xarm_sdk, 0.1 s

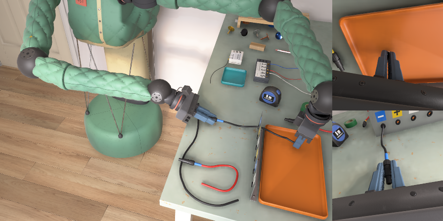R 509 679 21, -5 92 -38, 100 6 0, 14. L 529 968 27, -4 -10 -99, 96 -29 -1, 5. Camera 1258 791 761, -68 -26 -69, -35 94 -1
right.set_servo_cartesian([509.3, 679.1, 20.8, -179.7, -67.6, 93.1])
right.set_gripper_position(110)
left.set_servo_cartesian([528.8, 968.1, 27.3, -179.7, 6.2, 73.2])
left.set_gripper_position(36)

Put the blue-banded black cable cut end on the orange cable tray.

right.set_servo_cartesian([508.2, 680.1, 15.8, -179.9, -67.0, 93.3])
right.set_gripper_position(0)
left.set_servo_cartesian([532.9, 966.1, 18.5, -180.1, 6.9, 70.6])
left.set_gripper_position(0)
